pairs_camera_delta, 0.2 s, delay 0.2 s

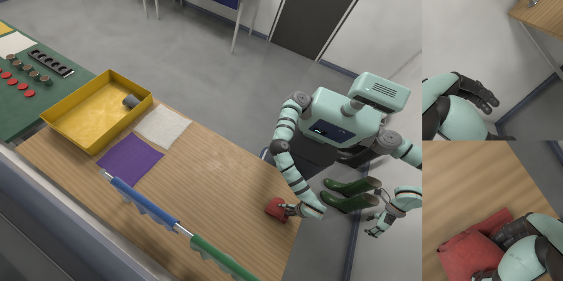R 358 344 995, -74 1 68, 50 68 54, 28, tips 12 19 105, 18 60 106, 4 60 105. L 696 376 864, -10 51 85, 46 -74 50, 40, tips 13 -13 104, 18 -66 105, 3 -66 105. Base. Camera 1832, 10 -52 -85

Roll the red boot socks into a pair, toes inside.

R: position x=+14 y=+1 z=-10 rotation rx=-3.1 ry=+5.1 rz=-2.9 grip=+11 thumb thumb_x=+0 thumb_y=-7 thumb_z=+0 index index_x=+0 index_y=+8 index_z=-1 middle middle_x=+0 middle_y=+7 middle_z=+0 | L: position x=+0 y=+0 z=+0 rotation rx=-0.1 ry=+0.1 rz=+0.0 grip=+1 thumb thumb_x=+0 thumb_y=+1 thumb_z=+0 index index_x=+0 index_y=+0 index_z=+0 middle middle_x=+0 middle_y=+0 middle_z=+0 | base forward=+0 left=+0 turn_left=+0.0
